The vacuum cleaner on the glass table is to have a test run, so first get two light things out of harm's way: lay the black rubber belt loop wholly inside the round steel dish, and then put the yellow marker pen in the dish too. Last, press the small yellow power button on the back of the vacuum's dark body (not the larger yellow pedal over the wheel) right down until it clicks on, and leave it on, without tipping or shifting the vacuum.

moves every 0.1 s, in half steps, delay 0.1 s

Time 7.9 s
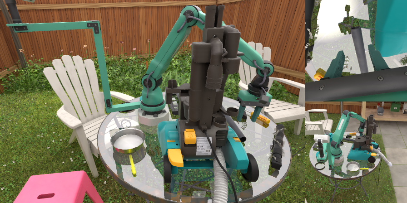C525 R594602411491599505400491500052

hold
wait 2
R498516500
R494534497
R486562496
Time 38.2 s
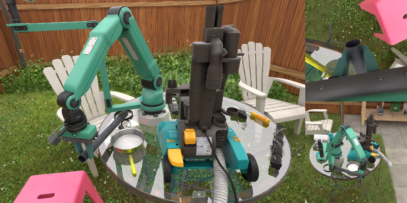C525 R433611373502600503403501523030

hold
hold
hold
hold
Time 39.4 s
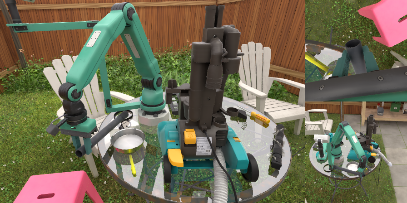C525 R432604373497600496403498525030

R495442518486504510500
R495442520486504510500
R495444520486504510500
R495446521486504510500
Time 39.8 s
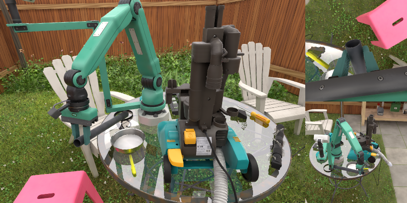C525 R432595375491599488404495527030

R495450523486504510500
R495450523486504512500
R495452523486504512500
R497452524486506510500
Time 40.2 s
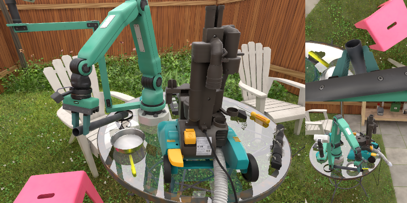C525 R431587378485597480405491530030

R499454520486504510500
R502456516489504508500
R504456513489504508500
R504458511489504508500
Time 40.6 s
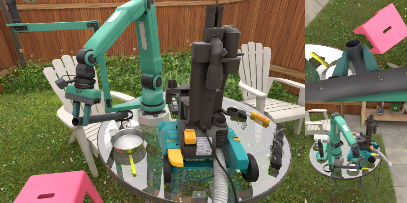C525 R431580382479594473406488533030

R507458509489502508500
R507462507489502508500
R510464503489502506500
R510464499489502506500
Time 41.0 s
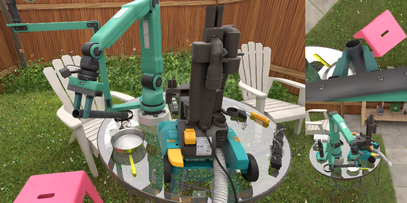C525 R432573383474591467407486535030

R511466494489502504500
R510468489489502504500
R507476477490504503500
R503482468492504501500
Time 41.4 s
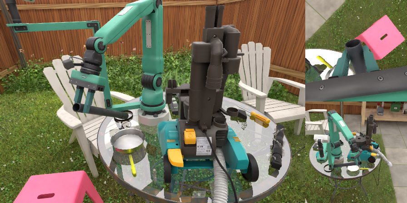C525 R433568383471588463408486537030

R502488462492504499500
R504490462494504497500
R504494472
hold
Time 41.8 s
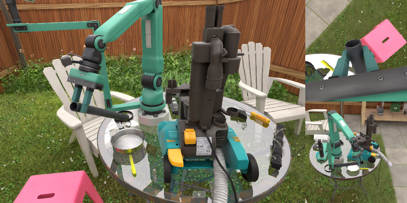C525 R433566378471587459409487539030

R501498494500500500500
hold
hold
R498500502
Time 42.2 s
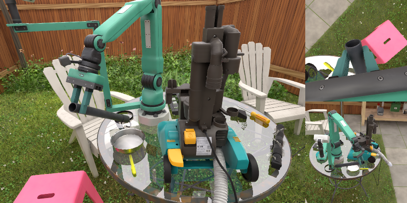C525 R434565376471587459409488539030

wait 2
R498500502
R496500501
hold
R498500502
hold
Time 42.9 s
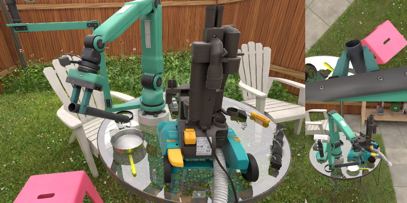C525 R433565376471586459409488539030

hold
R498500500504498499500
R496502497
R494502497508496499500
R492504497510494497500
R494506499510494497500
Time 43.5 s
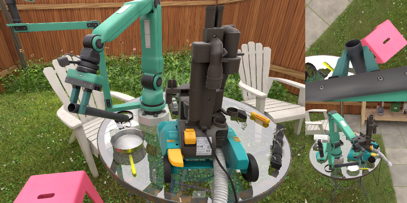C525 R433566376472587460408488538030

R495510505510494497500
R502516516
R504520529504498501500
R509524538
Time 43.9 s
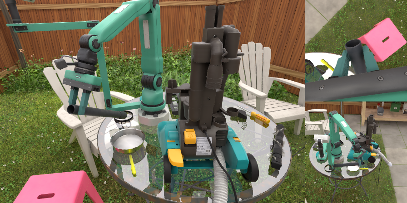C525 R432567376474589464407487535030

R508524540502502502500
R508516540500502502500
R507508535500502502500
R506492529495502503500
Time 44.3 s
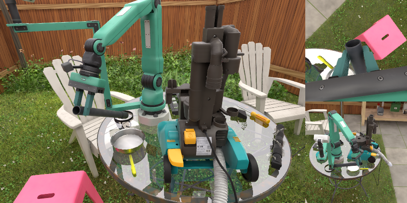C525 R434571381473589464407486535030

R504482525493504505500
R505474521491504507500
R505470519491504507500
R505468519491502507500
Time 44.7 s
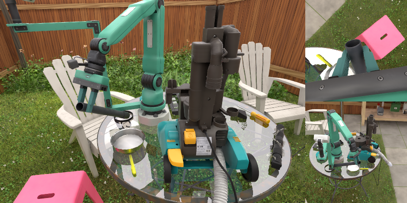C525 R435569386470587461408485537030

R505470519491502507500
R503470519491502507500
R503470519491504507500
R505470521491504507500
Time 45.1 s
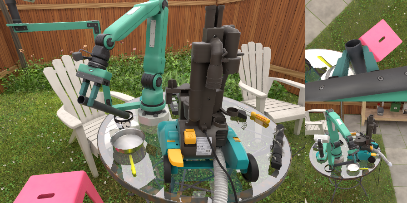C525 R436564388466584457409483539030

R507470521491504507500
R507472521491504507500
R507472521491504507500
R507472521491504507500
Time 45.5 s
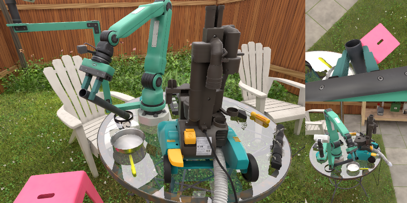C525 R437560391463580454411482541030

R507472521491504507500
R507474521491504507500
R507474521491504507500
R509474520491504505500
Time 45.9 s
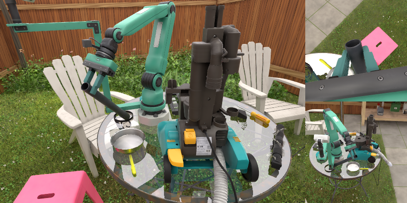C525 R438555394458576450412481544030

R510476516491504505500
R511478508492502503500
R512478500492500503500
R514480490490500501500
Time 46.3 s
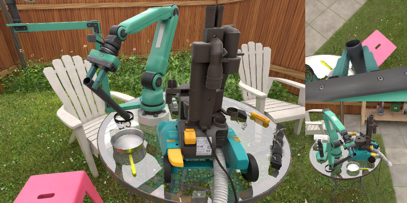C525 R440551397456572447414481547030

R515482482490498501500
R514486476492498499500
R512488473492496499500
R509492479
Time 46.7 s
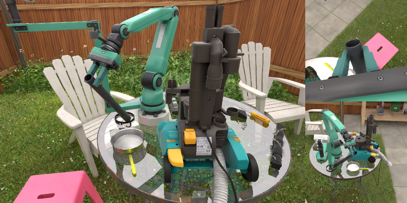C525 R442549395456569443413483547030

hold
hold
R500498498498500500500
hold
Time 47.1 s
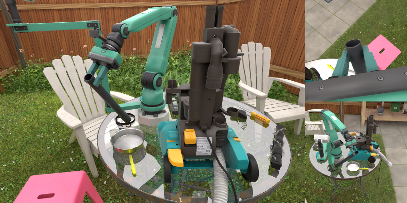C525 R443548392457568441413484546030

R500500500
hold
hold
R498498500496502499500
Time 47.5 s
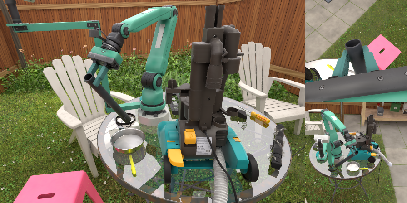C525 R443548392456568441413484546030

R494496501496504499500
R492492503494506501500
R489490504492506501500
R489488504492508501500
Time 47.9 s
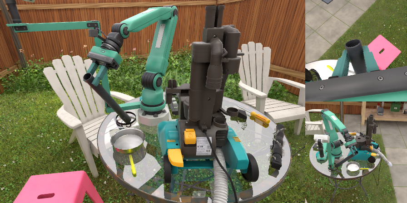C525 R442547393455568441414485548030

R487488504492508501500
R487490506494508501500
R487490506494508501500
R487490506494508501500
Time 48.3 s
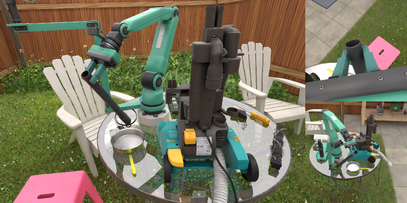C525 R440545394453565441416486552030

R487490506494508501500
R485488504492508501500
R486488502492508501500
R484486500492508501500
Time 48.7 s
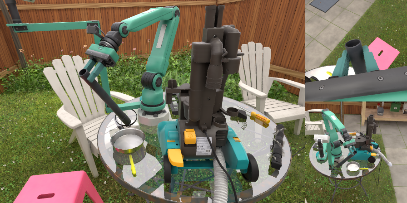C525 R438544395450563441418487556030

R484488500492508501500
R484488500492508501500
R484488498492506501500
R482488497492506503500
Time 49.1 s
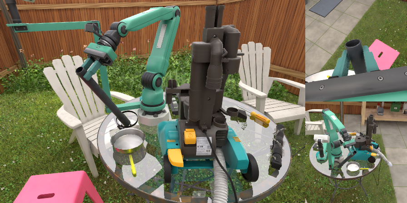C525 R435542395448561440420490559030

R480488495492506503500
R479488495492506503500
R477488493492506501500
R477488493492506501500
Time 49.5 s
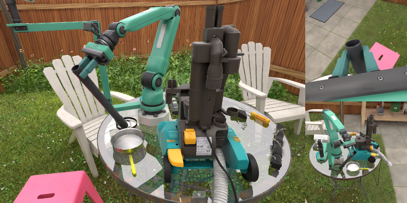C525 R432540394445557439422491562030

R475488490492506501500
R477490491494506501500
R481492493494504501500
hold
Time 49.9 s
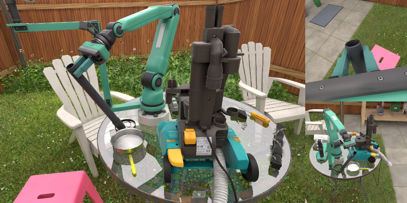C525 R429539392443555439424493565030

R494496497
R498498500498500502500
hold
R498498500498500502500
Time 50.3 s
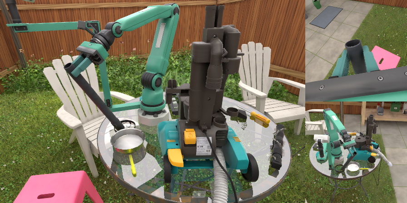C525 R428538392442554439425494566030

hold
R498500498
R497500492
R494498485
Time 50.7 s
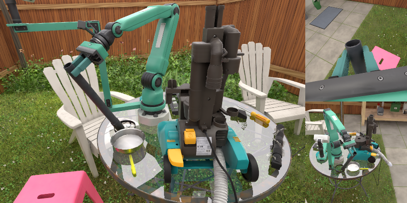C525 R427538392442553439425494566030

R492494483498498502500
R494488485
R495482491500500500500
R495478495503500496500
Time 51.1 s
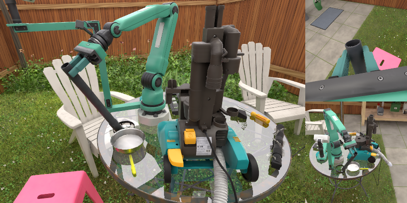C525 R426537390442552438425494566030

R489476492505502495500
R480476487507502493500
R474476482509502491500
R471478480509502491500
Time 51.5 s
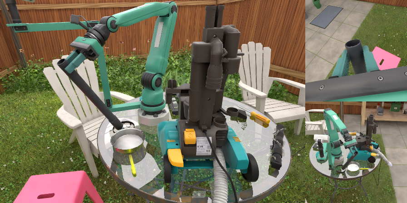C525 R424533388443556440425494566030

R474480482507502491500
R478486487507502493500
R485490492
hold
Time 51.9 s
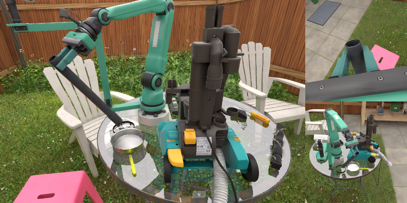C525 R421531386445561443425495566030

hold
R500500500
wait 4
R502500498
R504498499
hold
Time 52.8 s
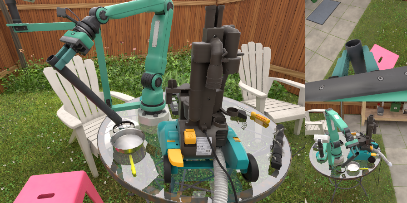C525 R420530385445561443425495566030

hold
R500500500
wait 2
R497504495503500496500
R495508491505500493500
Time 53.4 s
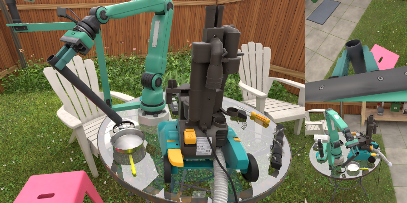C525 R420530385445561443425495566030

R490512484508502489500
R487516478510502485500
R482522471513502482500
R479526467515502480500
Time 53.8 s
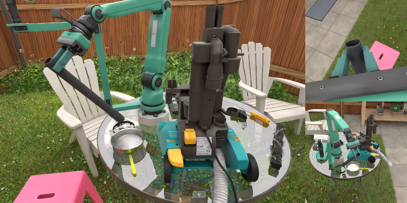C525 R419532383449567446426497567030

R475530462518504476500
R475530462518504476500
R476532460520504475500
R477532462520504477500
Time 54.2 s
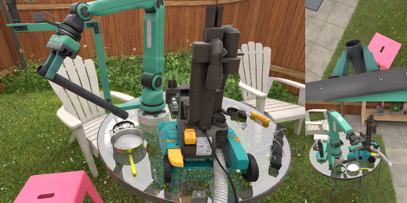C525 R415536377457577453427500568030

R481532465520504475500
R485530467520506477500
R490530472520506475500
R496530475520506475500
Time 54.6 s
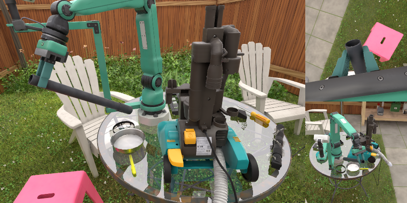C525 R412541372466587463429502570030

R503530482522508475500
R510530487522508475500
R521530495522508475500
R532530503522510475500
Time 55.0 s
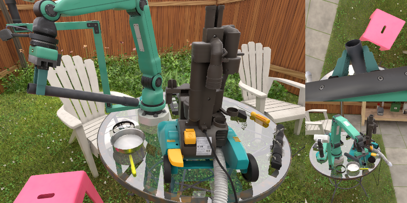C525 R412546369477594474432504573030

R547530513522510475500
R561530525524512475500
R581528538524512477500
R600526549524512477500
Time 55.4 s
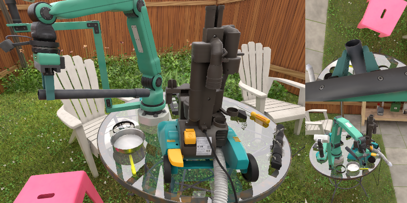C525 R419551371489598486437503577030

R617518557521512481500
R626514565518512485500
R634506568514510490500
R635502570509510493500
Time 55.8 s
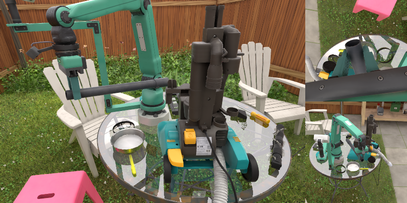C525 R437554380498600497442501582030

R635496572
R635494572504506499500
R635492572502506498500
R637492573502506498500
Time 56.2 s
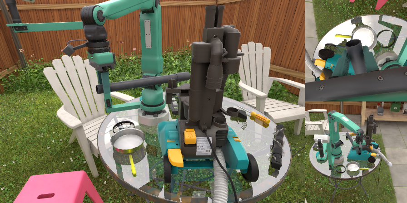C525 R458553390500600499446500584030

R637492573502506498500
R637494571
R638494569
R636494564500498500500
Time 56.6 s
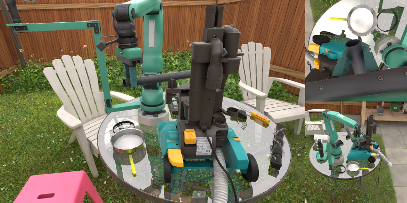C525 R479552401500600500449500586030

R635496560500494500500
R633496556502490500500
R632498550502486500500
R633498546502484500500
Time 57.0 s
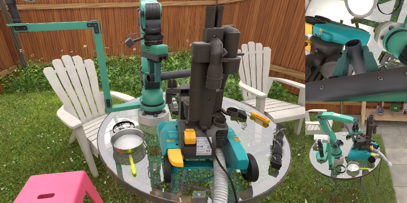C525 R500552410500600500446500584030

R633500542502480500500
R636500540502476500500
R640502537500472500500
R644502535500468500500
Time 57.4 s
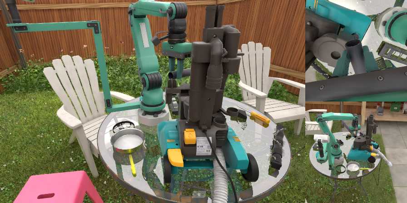C525 R521552416499600502438498578030

R649504532500466500500
R651504532502464500500
R650508528502464500500
R646514523500464500500
